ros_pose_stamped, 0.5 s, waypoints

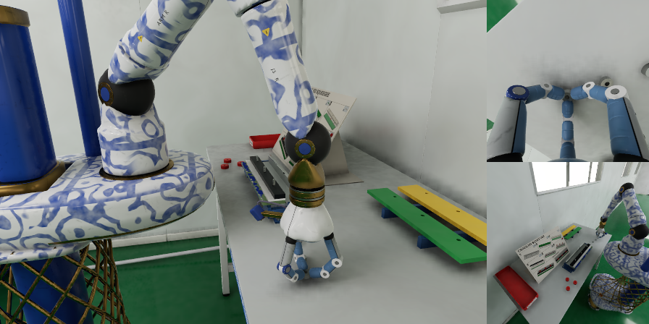R 367 -245 9, 0 0 -100, 87 49 0, 12, tips 0 -14 132, 12 7 132, -13 7 132. Base. Camera 176 -765 406, 15 94 -30, 98 -17 -4
pose: {position: {x: 0.3675, y: -0.2446, z: 0.0091}, orientation: {x: 0.503, y: 0.864, z: 0.001, w: 0.001}}
gripper: {position: 0.0122}
thumb: {thumb_x: 0.0000, thumb_y: -0.0143, thumb_z: 0.1316}
index: {index_x: 0.0116, index_y: 0.0067, index_z: 0.1324}
middle: {middle_x: -0.0128, middle_y: 0.0071, middle_z: 0.1322}
base: {forward: 0.0000, left: 0.0000, turn_left: 0.000}

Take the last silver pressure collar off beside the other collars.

pose: {position: {x: 0.3681, y: -0.2441, z: -0.0004}, orientation: {x: 0.503, y: 0.864, z: 0.001, w: 0.001}}
gripper: {position: 0.0000}
thumb: {thumb_x: 0.0000, thumb_y: -0.0113, thumb_z: 0.1297}
index: {index_x: 0.0056, index_y: 0.0044, index_z: 0.1291}
middle: {middle_x: -0.0058, middle_y: 0.0040, middle_z: 0.1281}
base: {forward: 0.0001, left: 0.0000, turn_left: 0.000}
